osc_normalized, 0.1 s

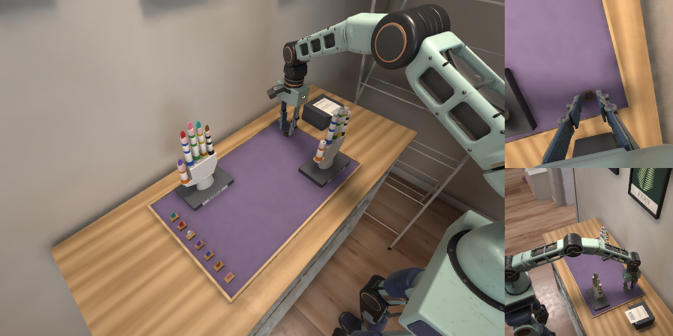R 653 -208 48, 0 0 -100, 100 -5 0, 33. Base. Camera 219 416 658, 47 -47 -75, -71 -71 0

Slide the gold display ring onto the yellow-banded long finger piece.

[-0.001, 0.001, -0.021, 0.000, 0.000, 0.000, 0.52, 0.000, 0.000, 0.000]
